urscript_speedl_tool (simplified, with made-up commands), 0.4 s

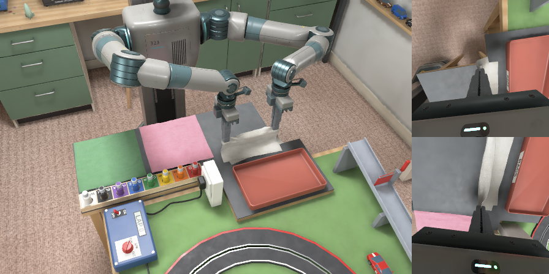R 91 1054 934, 3 99 -10, 33 -11 -94, 2. L 292 1055 1003, 3 100 -9, 33 -10 -94, 2. Camera 1130, 1 75 66, 100 -1 0

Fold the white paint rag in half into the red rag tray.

right: speedl(in_tool([0.000, -0.054, 0.044, 0.00, 0.00, 0.00]), a=5)
right: rq_move(254)
left: speedl(in_tool([0.001, -0.054, 0.044, 0.00, 0.00, 0.00]), a=5)
left: rq_move(253)
